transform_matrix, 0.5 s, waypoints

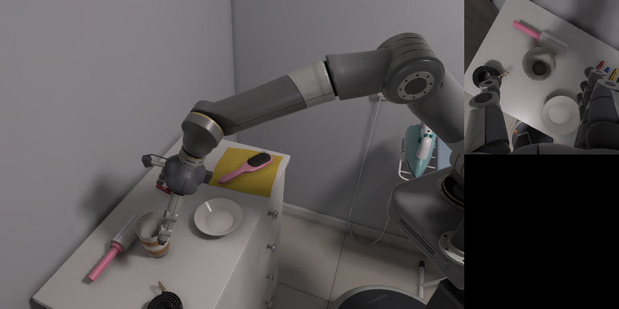R 313 733 169, 14 41 -90, 95 -32 0, 152, tips 0 -93 176, 30 91 178, 0 90 178, -30 91 178. Camera -317 764 829, 73 -25 -63, -35 -94 -4
matrix: 0.292 0.946 0.142 0.313 0.851 -0.325 0.413 0.733 0.437 0.000 -0.899 0.169; gripper: 0.152; thumb: 0.000 -0.093 0.176; index: 0.030 0.091 0.178; middle: 0.000 0.090 0.178; ring: -0.030 0.091 0.178

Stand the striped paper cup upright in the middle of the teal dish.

matrix: 0.289 0.947 0.141 0.311 0.849 -0.321 0.419 0.738 0.442 -0.001 -0.897 0.164; middle: 0.000 0.091 0.178; ring: -0.030 0.090 0.178
